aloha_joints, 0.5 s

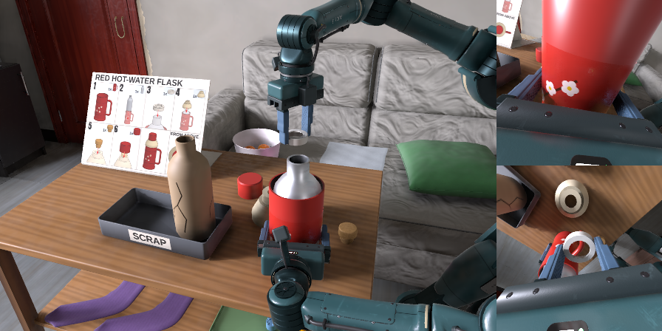R joints 117 30 -113 84 -66 85 -74, 511 -156 249, -1 -1 -100, -84 -54 1, 51. L joints 51 14 -55 47 137 -75 79, 525 -31 90, -18 -98 -6, -98 18 -1, 105. Torso joints 342. Base. Camera 620 603 596, -1 -88 -48, -100 3 -4
[0.882, 0.238, -0.964, 0.823, 2.387, -1.302, 1.385, 0.95, 2.047, 0.519, -1.971, 1.471, -1.146, 1.483, -1.294, 0.46, 0.342, 0.000, 0.000, 0.000]

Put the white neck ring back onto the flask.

[0.883, 0.238, -0.964, 0.825, 2.386, -1.300, 1.386, 0.87, 2.046, 0.182, -1.874, 1.167, -1.061, 1.582, -1.228, 0.37, 0.341, 0.000, 0.000, 0.000]
